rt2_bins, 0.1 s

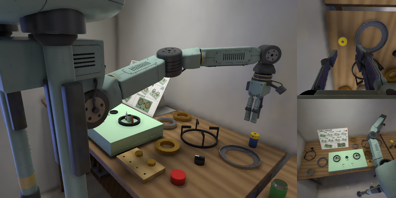R 787 -343 141, -1 1 -100, -98 20 1, 48. Base. Camera -72 -451 445, 76 57 -31, 61 -79 3

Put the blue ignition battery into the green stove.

0 129 125 119 128 128 128 153 128 128 128
